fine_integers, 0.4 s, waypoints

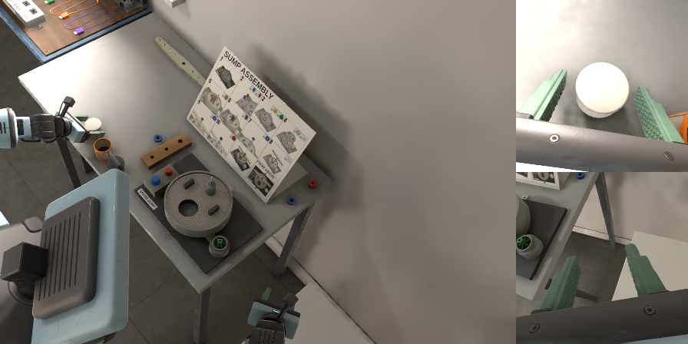R 562 -325 1038, 67 37 -64, 49 -87 1, 52. L 537 521 863, 74 7 -66, 9 -100 -1, 77. Base. Camera 142 -494 2271, 43 33 -84, 74 -66 12
56174,-32524,103758,-25835,-6853,-12063,5181,53671,52110,86277,-28213,-1219,-12663,7667,0,0,0

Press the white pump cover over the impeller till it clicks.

56180,-32529,103746,-25835,-6851,-12061,5181,53663,52114,86279,-28208,-1224,-12666,3298,2,15,0
